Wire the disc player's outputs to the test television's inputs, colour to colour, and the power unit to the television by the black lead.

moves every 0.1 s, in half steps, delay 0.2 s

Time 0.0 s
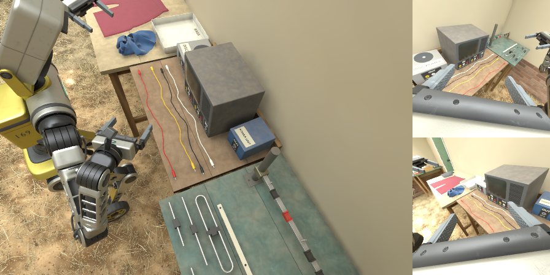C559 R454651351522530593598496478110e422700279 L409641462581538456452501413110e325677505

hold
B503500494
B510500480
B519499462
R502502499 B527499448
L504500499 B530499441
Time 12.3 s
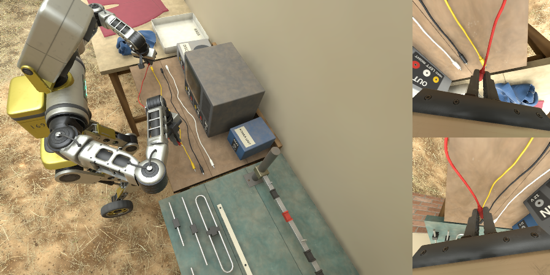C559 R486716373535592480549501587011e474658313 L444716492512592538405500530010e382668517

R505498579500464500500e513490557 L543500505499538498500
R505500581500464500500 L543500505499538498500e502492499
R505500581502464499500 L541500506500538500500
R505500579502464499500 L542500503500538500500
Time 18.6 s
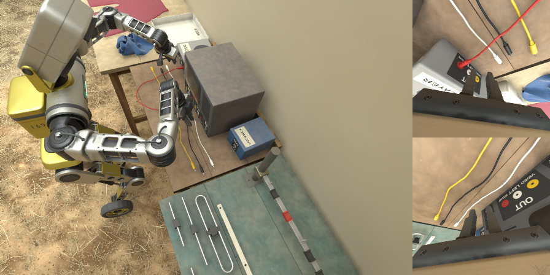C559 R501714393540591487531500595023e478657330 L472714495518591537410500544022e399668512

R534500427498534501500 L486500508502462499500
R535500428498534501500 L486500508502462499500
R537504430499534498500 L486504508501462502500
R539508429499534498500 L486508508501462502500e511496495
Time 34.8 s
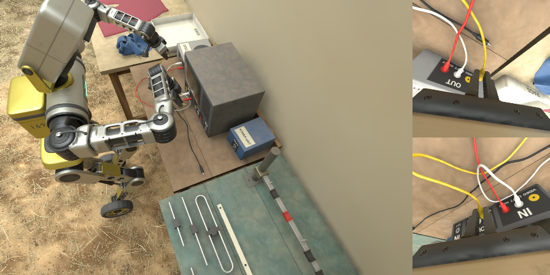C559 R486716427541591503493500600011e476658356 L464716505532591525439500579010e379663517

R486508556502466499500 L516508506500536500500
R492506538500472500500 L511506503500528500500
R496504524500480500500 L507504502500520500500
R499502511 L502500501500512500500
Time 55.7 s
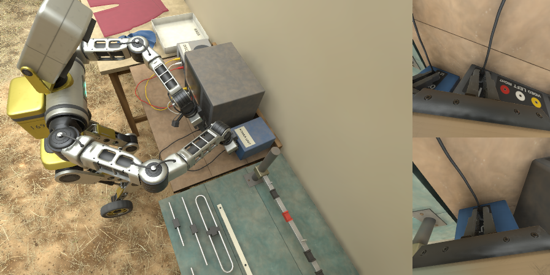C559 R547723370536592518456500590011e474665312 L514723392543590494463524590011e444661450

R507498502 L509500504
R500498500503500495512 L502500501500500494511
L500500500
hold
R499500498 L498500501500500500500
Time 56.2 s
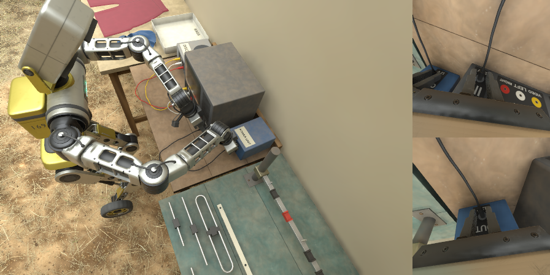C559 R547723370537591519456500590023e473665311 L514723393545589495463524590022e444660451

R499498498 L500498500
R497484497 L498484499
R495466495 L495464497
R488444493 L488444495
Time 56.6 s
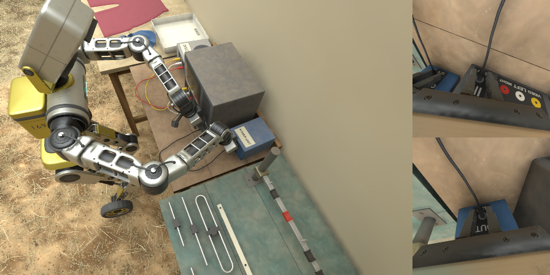C559 R547721369538591519456500590023e473664310 L514721392545589495463524590022e444660451

R483430490 L480430495502500501500
R471420479499500502500 L465422495508496506500
R460422467497500505500 L449422495513494509500
R448430452497500505500 L428430495513494511500
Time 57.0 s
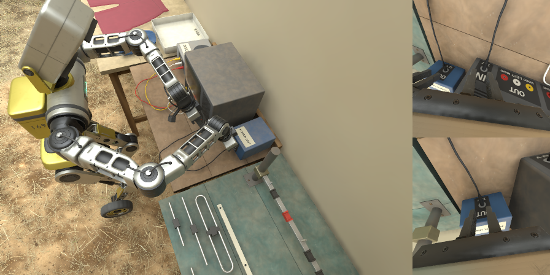C559 R543707367538591519456500590023e471659305 L509707392544590497462521590022e443651452

R441444441497500505500 L415444500515492510500e485440500
R441466441497500505500 L416466504515492510500
R447488450497500505500 L426488503516492512500
R463502464497500505500 L449500501513494511500
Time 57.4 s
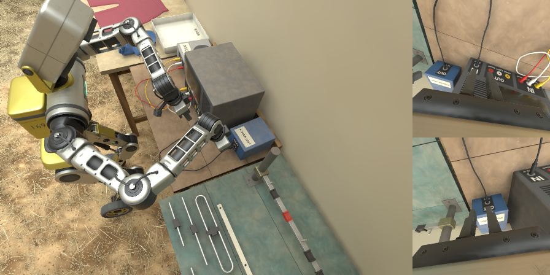C559 R531695355535592517456500590023e463654293 L492695391537592509456509589022e441639451

R477502477499500504500 L469500500510496508500
R489500491 L484502500
hold
hold
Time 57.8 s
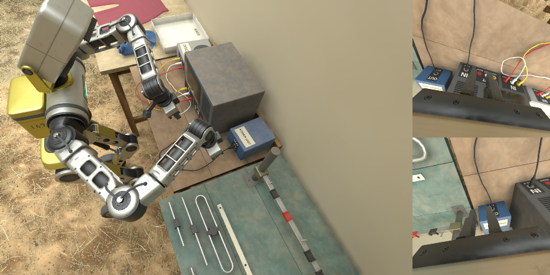C559 R525695350532593516456500590023e459655288 L484695391532593517453500588022e440637449

R502500499
hold
hold
hold
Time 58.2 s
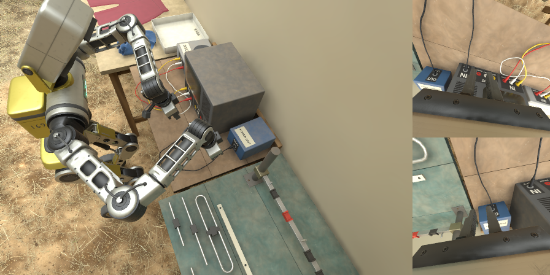C559 R525695350532593516456500590023e459655288 L484695392532593517453500588022e440637449

hold
hold
hold
hold
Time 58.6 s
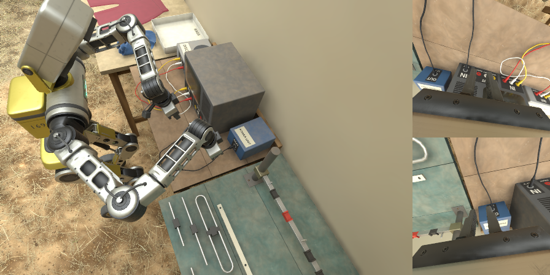C559 R525695350532593516456500590023e459655288 L484695392532593517453500588022e440637449

done
